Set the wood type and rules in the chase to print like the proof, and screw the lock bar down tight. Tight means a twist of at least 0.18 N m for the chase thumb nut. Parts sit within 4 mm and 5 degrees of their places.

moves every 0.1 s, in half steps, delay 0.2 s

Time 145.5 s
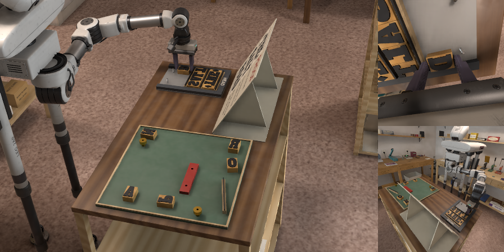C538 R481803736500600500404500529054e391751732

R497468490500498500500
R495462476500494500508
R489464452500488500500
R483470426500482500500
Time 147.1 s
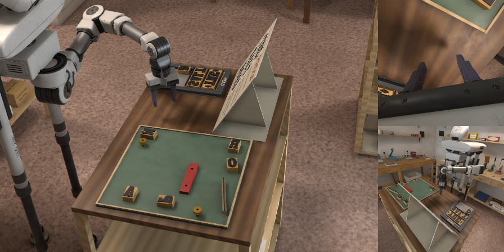C538 R463792658500600501408501461062e401736726

R468500360497466499500e594476433
R468500360497464499500e603500424
R470500360498464501500e603498411
R470500360498466501500e602506400
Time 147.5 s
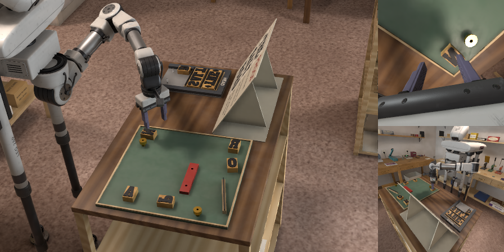C538 R456793629500600501421501439062e420729714

R469498361497466499500e591502387
R469500361497466499500e580498377
R469500361498464501500e573510369
R468502364498464501500e558508366
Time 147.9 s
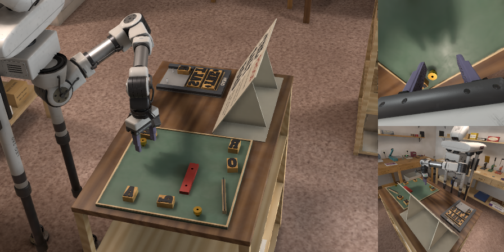C538 R450793599500600501439501421062e442729692

R470502369498466501500e538494367
R472500377497470499500e522486375
R477502400497476499500
R483502426498480501500
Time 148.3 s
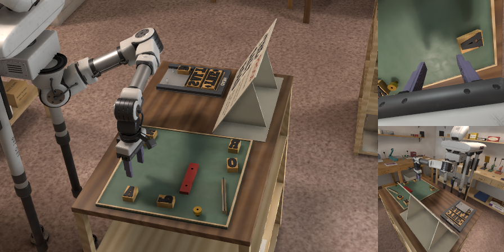C538 R444793571500600501461501408062e454729663

R491500455498488501500
R496500479
R499500494499498498500
hold
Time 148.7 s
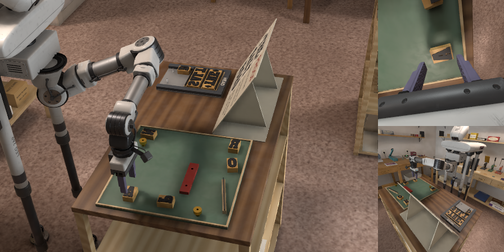C538 R440793557500600500472500404062e456728646

hold
hold
R502506499
R502512499
R503520501498498501500
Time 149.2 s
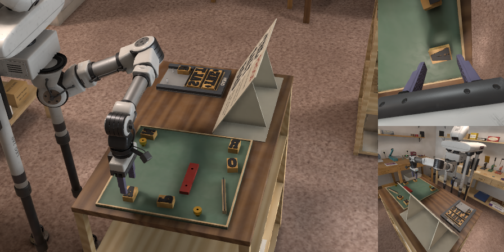C538 R440793557500600500473500404062e456728645

R501524502
R501526502500498500500
R501526502
R500522500
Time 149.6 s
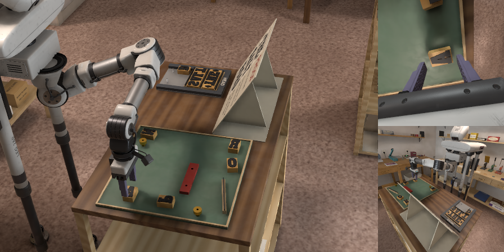C538 R441797557500600499474499404062e456729645

R502514499
R500506500
R500502500
hold
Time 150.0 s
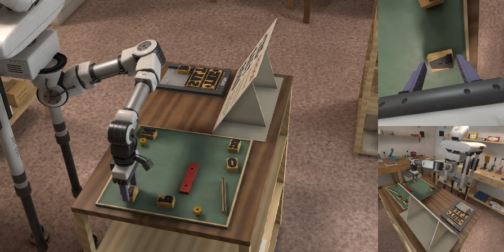C538 R441802557500600500474500403062e457731645

R500500500500500500478
hold
hold
hold
hold
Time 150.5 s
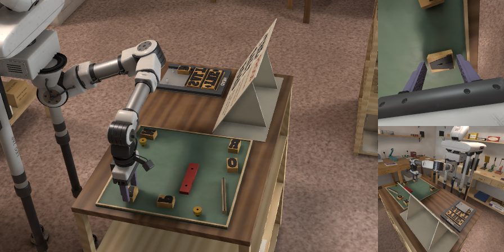C538 R441802557500600500474500403062e457731645

hold
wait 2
R500490500
R500480500
R501468502
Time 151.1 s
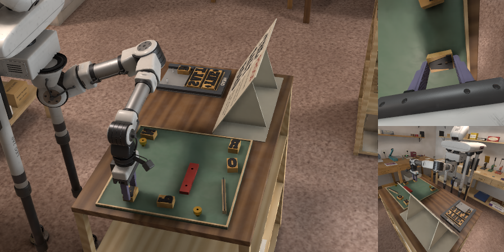C538 R441802557500600500474500403049e457731645

R501458506500502500500
R504456522500506500500
R511464544500512500500e501512547
R517476574501520502500e505538573
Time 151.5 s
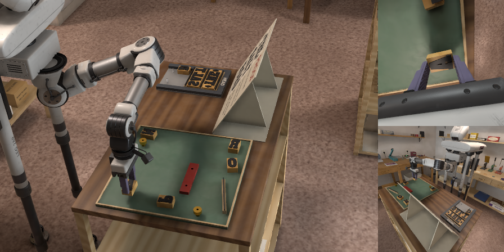C538 R441794558500600500473500404049e456728646

R523490600501526502500e496536600
R527498621502532499500e481526623
R530500631502534499500e465518631
R532500636502536499500e449514635
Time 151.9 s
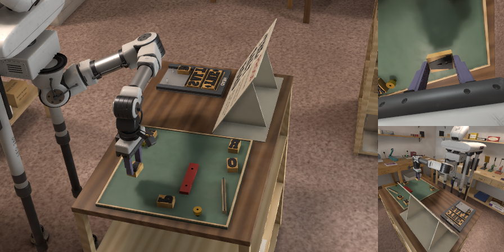C538 R445790575500600499458499409049e456733662

R532502636502538499500e438520631
R530502637503538501500
R530500637503536501500
R530500637502536499500
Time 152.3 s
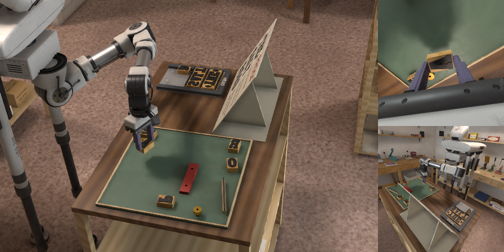C538 R451790604500600499435500424049e445737691

R530500637502536499500
R530500637503538501500e398506582
R533500638503538501500e392482570
R532500636502536499500e400502559
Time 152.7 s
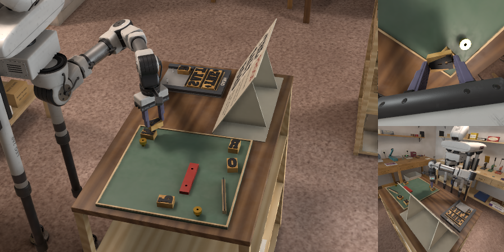C538 R457790633500600499417500444049e427746714

R530500637502536499500e405502547
R530502637502536499500e414492534
R532500636502536499500e427504528
R531500634502538499500e442502518
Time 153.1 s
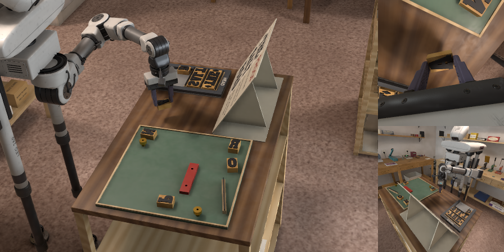C538 R464790663500600500405500469049e405745727

R531502634501538502500e450488512
R532504636502538499500e462494508
R531506634502536499500
R530512631502534499500
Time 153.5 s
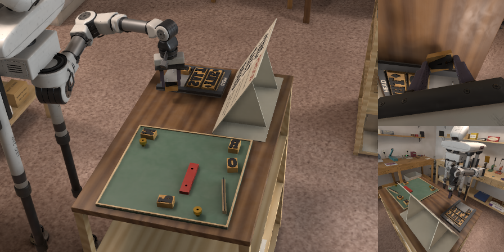C538 R470790692499600499400499496049e392744731

R529514620502534499500
R522514598502528499500
R519514573502520499500
R513510543502512499500
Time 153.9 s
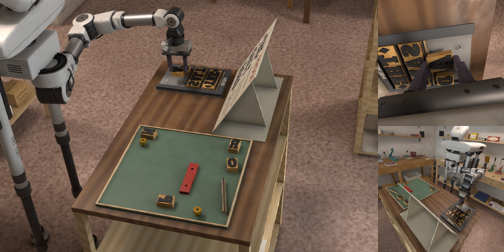C538 R476793719500600499402500521049e388747732

R507506519502506499500
R503504505
hold
hold
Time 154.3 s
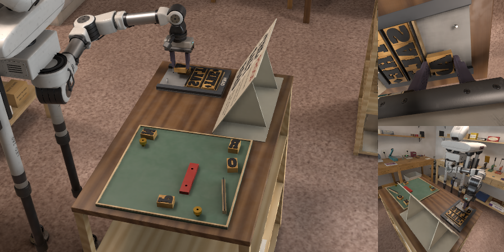C538 R478795727500600500404500529049e389748732

hold
R502504499
R502508499
R502514499
R499520498
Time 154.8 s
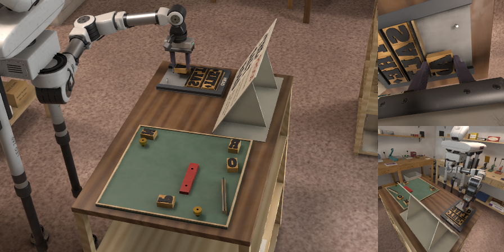C538 R478795727500600500404500529049e389749732

R500522500
R501520502
R501516502
R499514503
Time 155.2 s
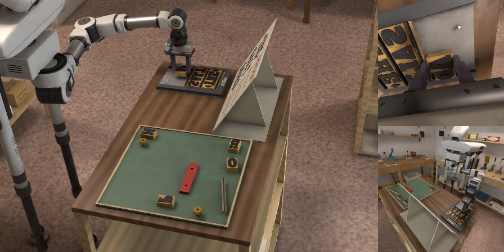C538 R478800727500600500404500529049e389751733

R499510503
R501506502
R501504502
hold
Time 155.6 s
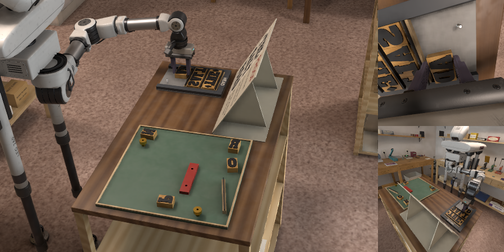C538 R478802727500600500404500529049e389752733

hold
R500502500500500500510
R500502500500500500505
hold
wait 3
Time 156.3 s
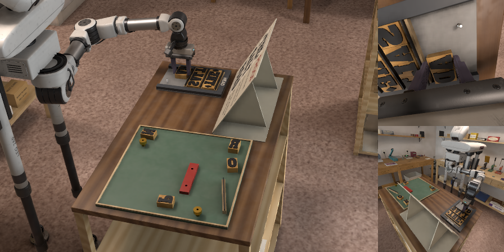C538 R478803727500600500404500529049e389752733

hold
hold
R500490500
R499480498
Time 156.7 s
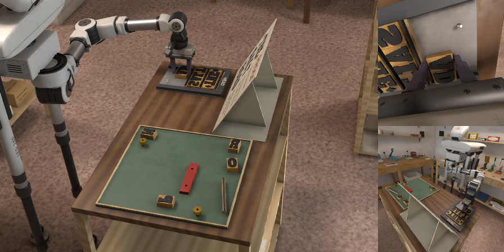C538 R478803727500600500404500529054e389753733

R499468489500502500500
R501462475500506500508
R504464446500514500500
R505472417501522502500
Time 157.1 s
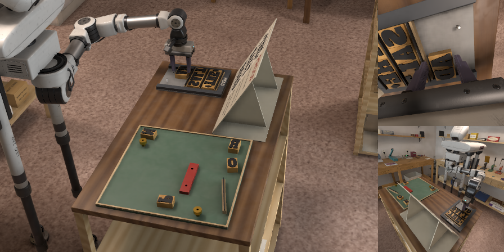C538 R478798726500600500405500530054e389751733

R510484386501528502500
R513492366500532500500
R519498354498536501500
R522500352498536501500
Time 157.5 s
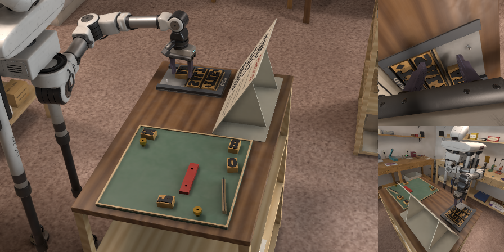C538 R480793706500600501411500546062e393747731

R527502352500536500500
R531502352500536500500
R536500352498538501500
R538500353497538499500
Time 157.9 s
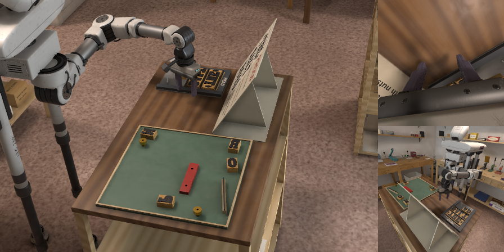C538 R485793675500600501427499568062e409745725

R542500356499536498500
R547498358499536498500
R552498358500536500500
R557500360500536500500
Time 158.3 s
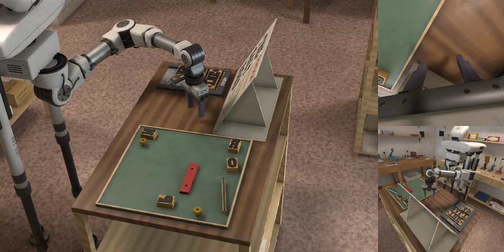C538 R494793643500600501448499586062e430744711

R561502362497538499500
R564502365497538499500
R566502373499534498500
R564502383499532498500
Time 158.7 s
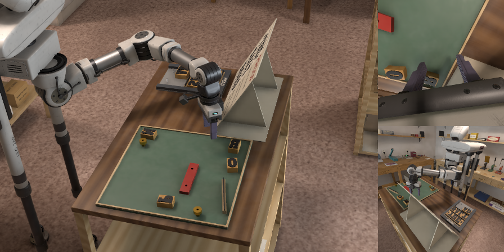C538 R507793613499600500474500597062e449744687

R554504406499526498500
R541504430499520498500
R528502462499512498500
R516502483499506498500
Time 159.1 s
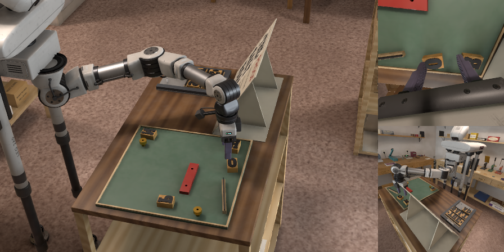C538 R519793590499600500495500600062e459745659

hold
hold
hold
hold
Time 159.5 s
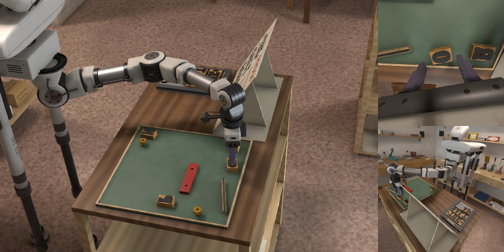C538 R522794586499600500500500600062e460745651

R502506499
R502512499
R502518499501502497500
R502522499
R501526502
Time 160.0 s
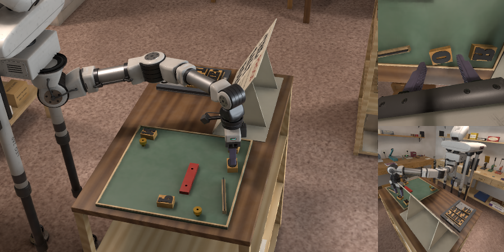C538 R522795586500600500500500600062e460746651

R501528502
R502522499
R502514499
R500506500500502500500
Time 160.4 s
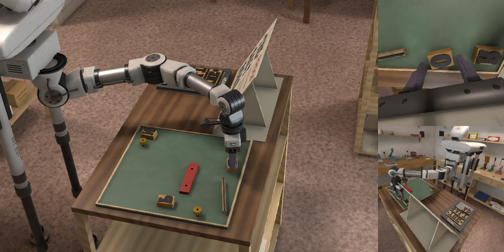C538 R522800586501600500501500600062e460748652

hold
hold
R500500500500500500478
hold
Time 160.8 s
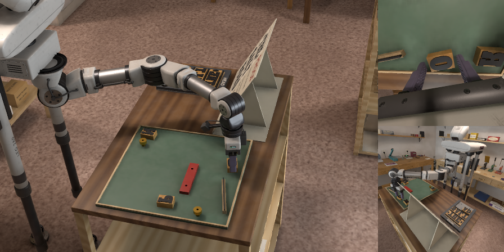C538 R522802586501600500502500600062e460749652

hold
hold
hold
hold
hold
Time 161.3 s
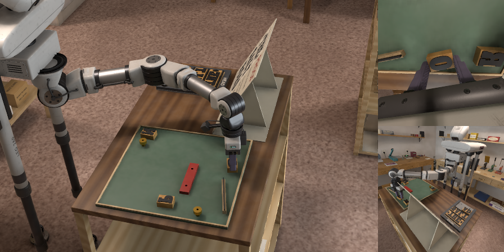C538 R522802586501600500502500600049e460749652

hold
R500490500
R500480500
R498466501500498500500
R496458506
R486458521500494500500
R475462539500488500500
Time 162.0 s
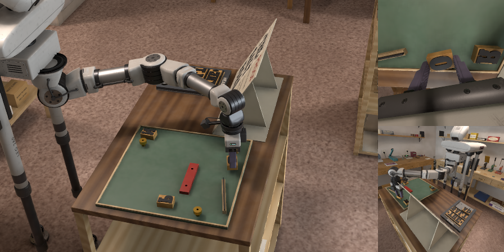C538 R522798586501600500501500600049e460747652

R460476563500480500500
R446490585499474503500e477500606
R438498605499470503500
R436500617501466502500
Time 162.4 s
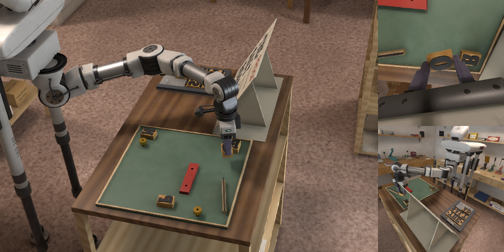C538 R517790594501600500492500600049e458743662

R436500622501464502500
R437500623499464503500
R442502625499464503500
R445502628501464502500
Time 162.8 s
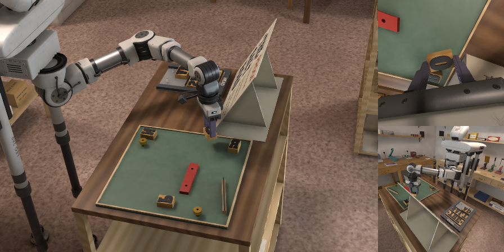C538 R503790618501600500468500595049e448743689

R450500628501464502500
R454500631501464502500
R457502633501464502500
R462502633499466503500
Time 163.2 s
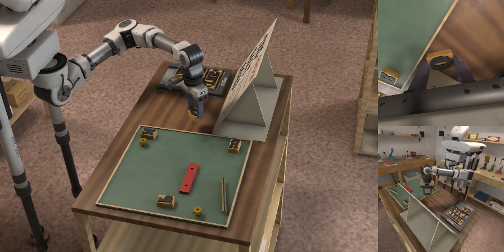C538 R491790645501600500444501583049e431743711

R466502633499466503500
R469502634501464502500
R473504634502464499500
R478508634502464499500
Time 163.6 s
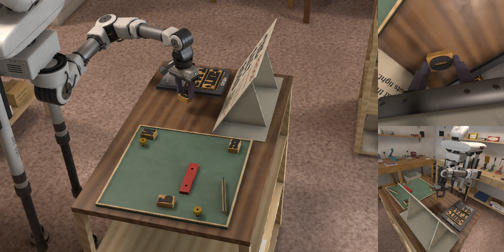C538 R483790673500600499425500566049e410745725

R482512630500466500500
R487514621500468500500
R489514599500474500500
R493512575501482502500
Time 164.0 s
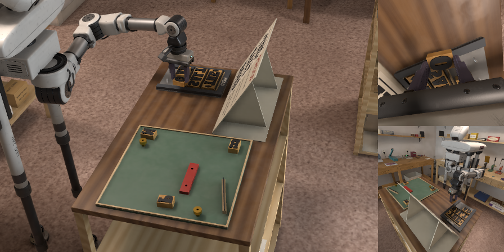C538 R477792702500600500410500544049e393747731

R497510544503490501500
R499506521502494499500
R501502506
R501500502
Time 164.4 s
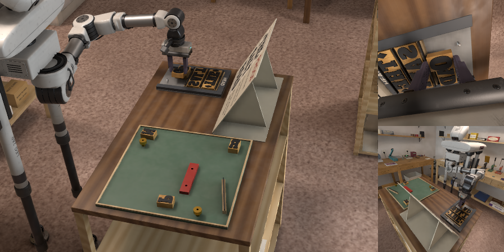C538 R476795718500600500405500530049e388748733

hold
hold
R499504498
R499508498
R500514500
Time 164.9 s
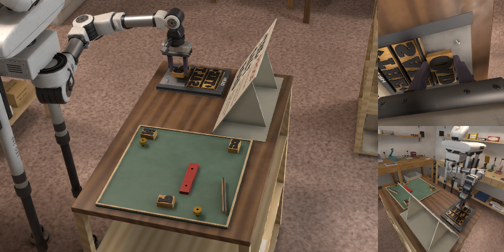C538 R476795719500600500404500529049e388748733

R500520500
R500522500
R500520500
R501516502
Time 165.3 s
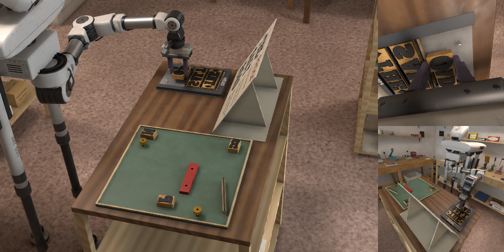C538 R476798719500600500404500529049e387750733

R501514502
R501510502
R501506502
R501504502
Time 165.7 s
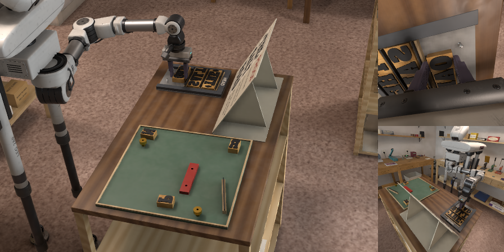C538 R476802719500600500404500529049e387751733

hold
hold
R500504500500500500510
R500504500500500500505
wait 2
